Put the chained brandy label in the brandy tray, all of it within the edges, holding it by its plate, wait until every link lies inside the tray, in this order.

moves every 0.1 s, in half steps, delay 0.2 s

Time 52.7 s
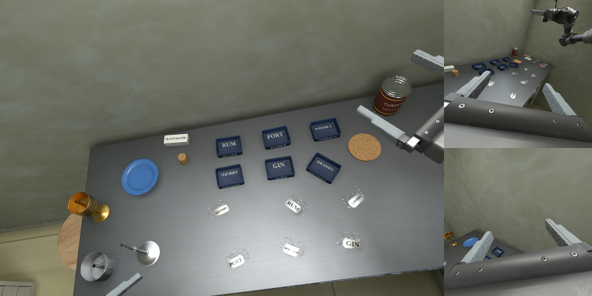C562 R548598324438509578575478563110e644624269 L441653246577512563563501423110e393650138

hold
R498514500498498498500
R492536501497494495500
R485564503493490493500
R481586505492484490500
R475602502488480488500
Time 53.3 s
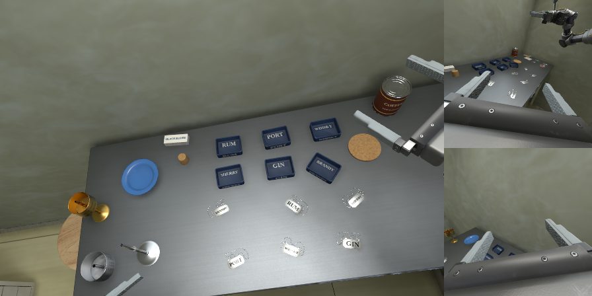C562 R547603324436512576573477565110e644626269 L441653246577512563563501423110e393650138

R472608499486476485500
R466608496485474483500
R467604494485472481500e497514495
R463602491485472481500
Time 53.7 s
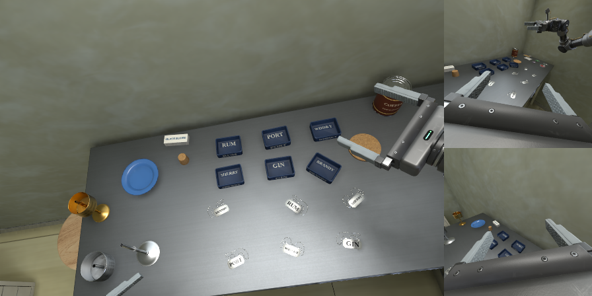C562 R542623325428524565561477576110e643638265 L441653246577512563563501423110e393650138

R463600489483472481500
R460594486483472483500
R458588484485472483500
R453588481485472481500
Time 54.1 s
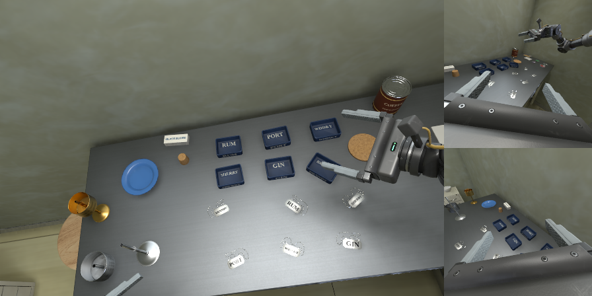C562 R534644323421540547542479588110e641640266 L441653246577512563563501423110e393650138

R449586476485472481500
R442580473483474481500e440516550
R435576468483474481500
R428568462485474481500
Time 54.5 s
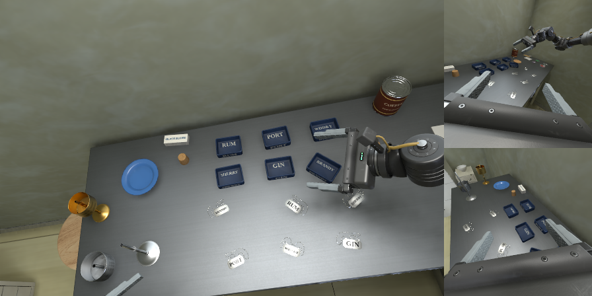C562 R524661319420553526522485596110e636637273 L441653246577512563563501423110e393650138

R421562457485472481500
R419548454487476483500
R421534455488480486500
R434522459492484488500
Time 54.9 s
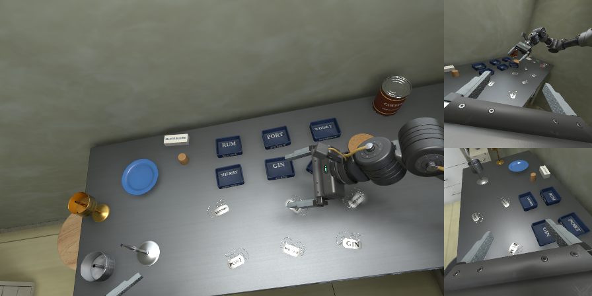C562 R509675311424565506502494600110e619644282 L441653246577512563563501423110e392650138

R445514465493488493500e436500525
R464506475495492495500e464492518
hold
R496500497
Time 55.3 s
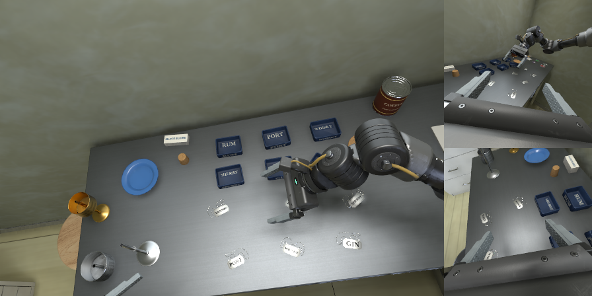C562 R497679303429570494491499600110e602648288 L441653246577512563563501423110e392650138

hold
hold
R479506502500496500460
R457512504500490500460
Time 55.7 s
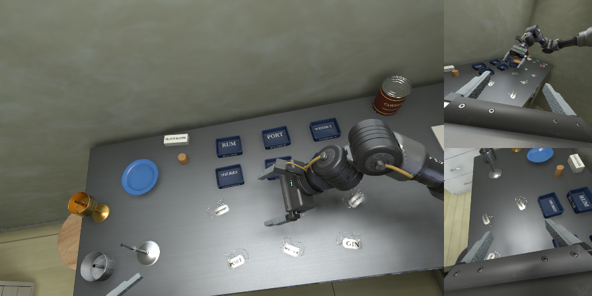C562 R495679303430571493490500600110e599647290 L441653246577512563563501423110e393650138

R430522505500482500460
R413530506500474502460
R404540504500470502460
R406546501500468502468
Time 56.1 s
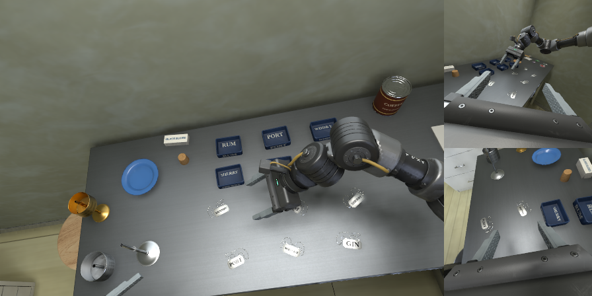C562 R486683303430570487482500598073e591649291 L441653246577512563563501423110e392650138

R419550497502472500500
R436548496502478500500
R456544496502488500500e445490500
R472538495500494500500e468494498
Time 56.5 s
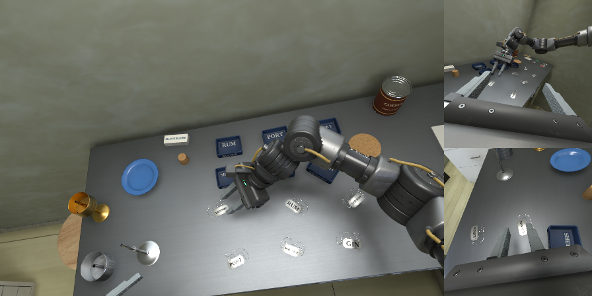C562 R468692303434570472462500592034e569648293 L441653246577512563563501423110e392650138

R486524497e487500495
Re496502497
hold
hold
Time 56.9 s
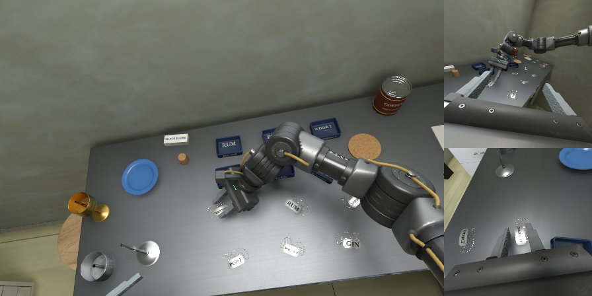C562 R463698303435570469458500591034e560647293 L441653246577512563563501423110e393650138

hold
R500502500
R500508498500500502500
R500510498
R502512498
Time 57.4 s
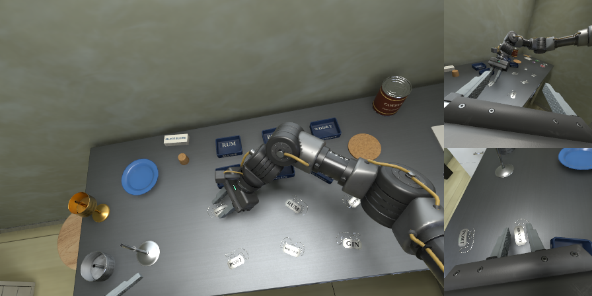C562 R463698303435570470458500591034e560647293 L441653246577512563563501423110e392650138

R500508500
R500508500
R498506500
R500506500
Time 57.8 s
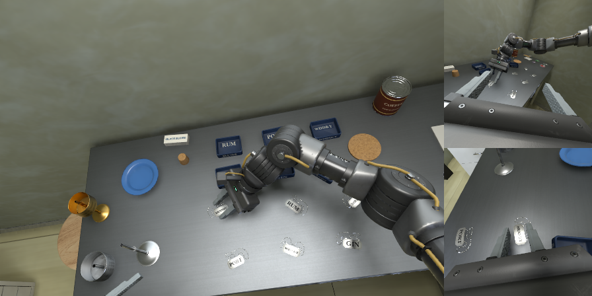C562 R463701302434569469458500591034e560648292 L441653246577512563563501423110e392650138

R500506500
R500506500
R500506498
R500500500
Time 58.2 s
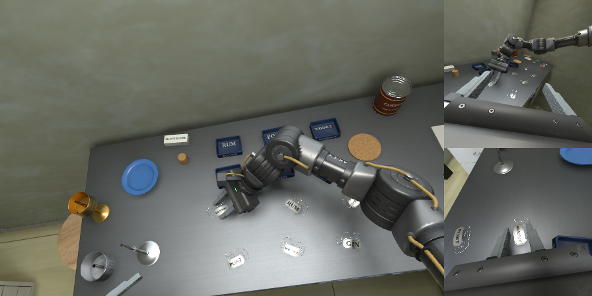C562 R463702303434569469458500591034e560648292 L441653246577512563563501423110e392650138

hold
R500500500
hold
hold
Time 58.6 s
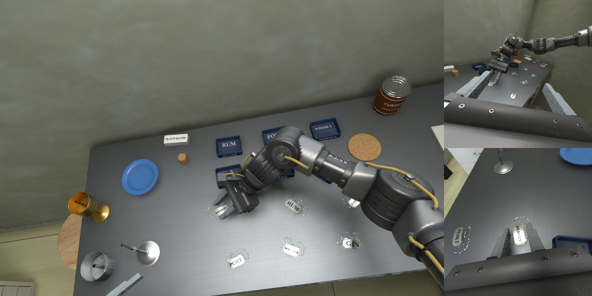C562 R463702303434569470458500591034e560648292 L441653246577512563563501423110e392650138

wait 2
R500500498500500500495
hold
R500500500
R500500500500500498495
hold
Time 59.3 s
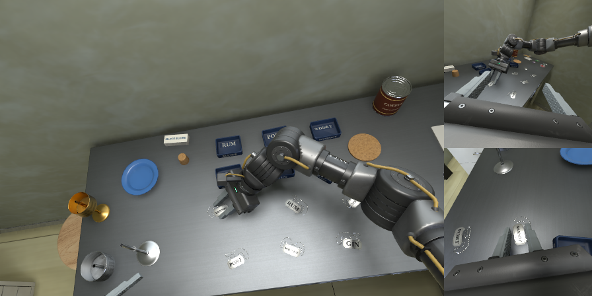C562 R463702302434569470458500591029e560649292 L441653246577512563563501423110e392650138

R500500500500500500495
hold
R500500500500500500495
hold
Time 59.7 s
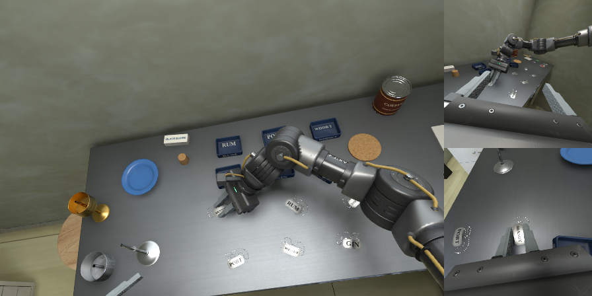C562 R463702302435569470458500591021e560648292 L441653246577512563563501423110e392650138

hold
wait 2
R502478500500504500500
R504452503500510500500
R507424507500520500500
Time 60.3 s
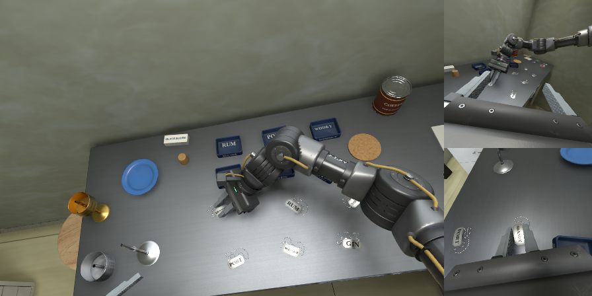C562 R463702302435569470458500591021e560648292 L441653246577512563563501423110e392650138

R515410509500526500500
R530404514500530500500
R545406521500534500500
R562420526500538502500
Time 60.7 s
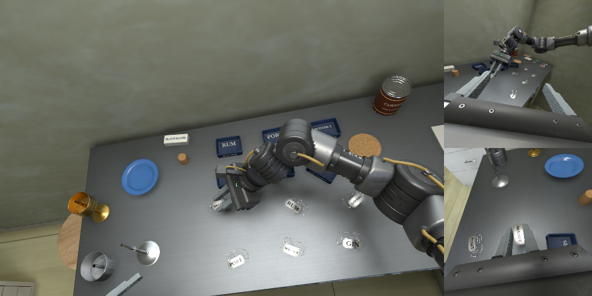C562 R465686304431570480472500596021e566647294 L441653246577512563563501423110e392650138

R574436530500538502500
R584454532500538500500
R587468535498538500500
R591484535498540500500
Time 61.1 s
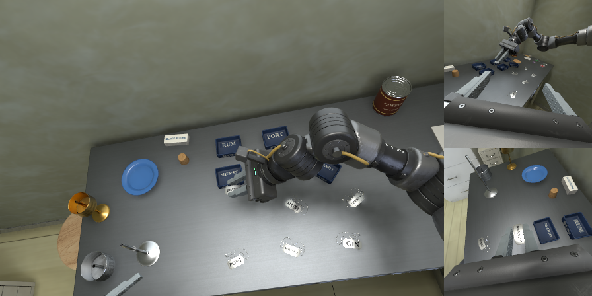C562 R478671309428569499497499600021e581643296 L441653246577512563563501422110e392650138

R595492536500540500500e587492482
R597498536500538500500
R603502537500538500500
R605506538500538500500
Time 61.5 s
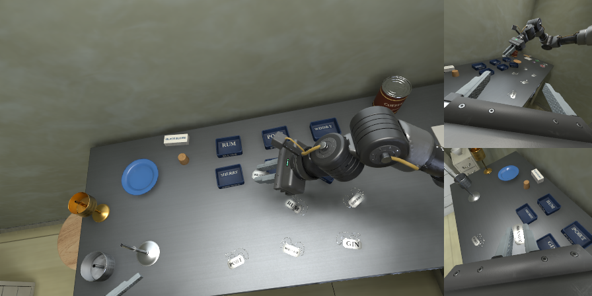C562 R496668317430569518525500597021e598640294 L441653246577512563563501423110e392650138

R607510538500538500500
R601510535500532500500
R594510532500526500500
R578508527500518498500
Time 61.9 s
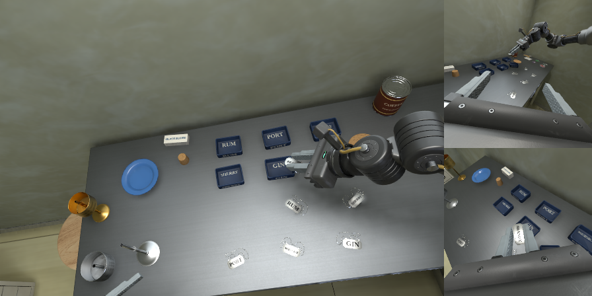C562 R517669324437569535549500587021e617635288 L441653246577512563563501423110e392650138

R565508522500514500500
R546506515
R533504510
R517500505
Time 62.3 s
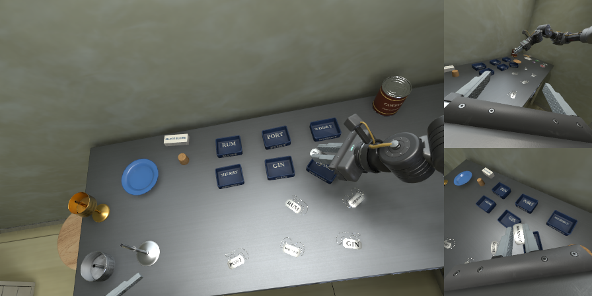C562 R532671330442569542559500581021e630627282 L441653246577512563563501423110e392650138

hold
hold
hold
R500500500
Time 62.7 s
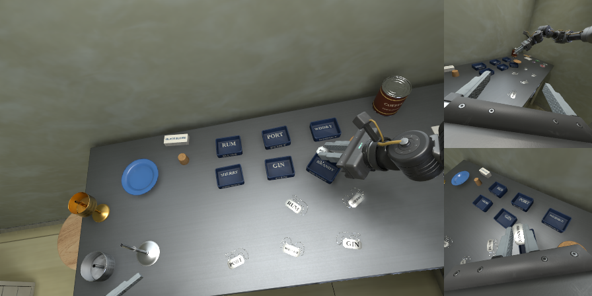C562 R535671330442569543559500580021e634623280 L441653246577512563563501423110e392650138

R502502500
R506516499500500498500
R512534500500502498500
R510550500
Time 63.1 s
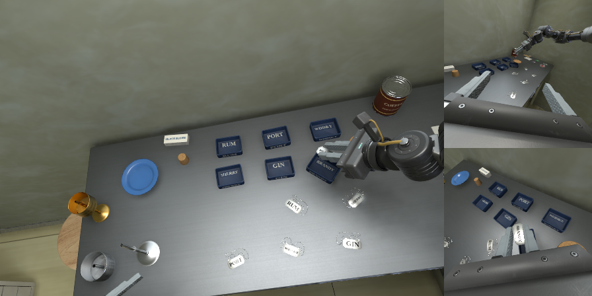C562 R536672331442569543559500580021e634623280 L441653246577512563563501423110e392650138

R506560501
R504562503
R503562505
R505554505
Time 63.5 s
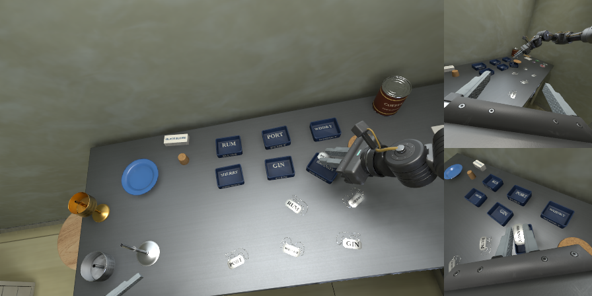C562 R537682331443570543560500580021e635625279 L441653246577512563563501423110e392650138

R504544503
R504526501
hold
hold
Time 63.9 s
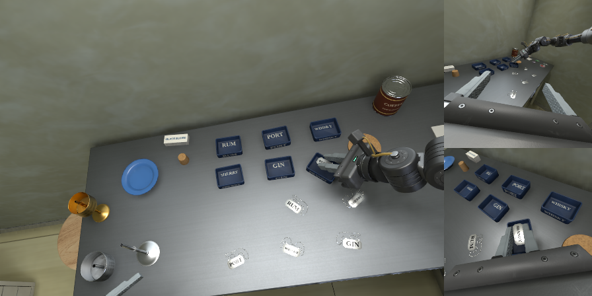C562 R538692332443570543560500580021e635631277 L441653246577512563563501423110e392650138

hold
hold
hold
R500508502
R500518502
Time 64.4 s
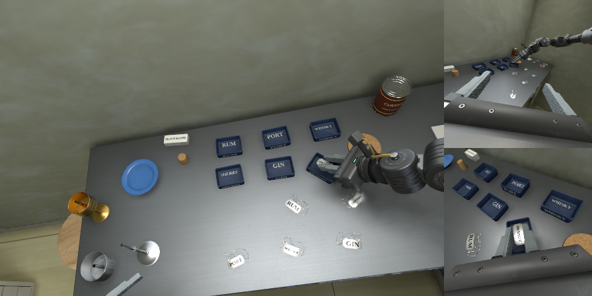C562 R538693332443570543560500580021e635632277 L441653246577512563563501423110e392650138

R500526500500502502500
R500526500
R500524500
R500520500
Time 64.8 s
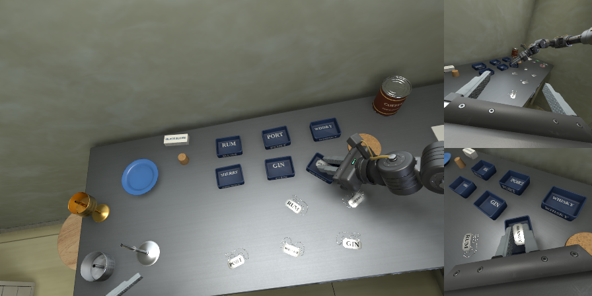C562 R538696332443570543561500580021e634634276 L441653246577512563563501423110e392650138

R500514498
R500508500
R500504500
hold
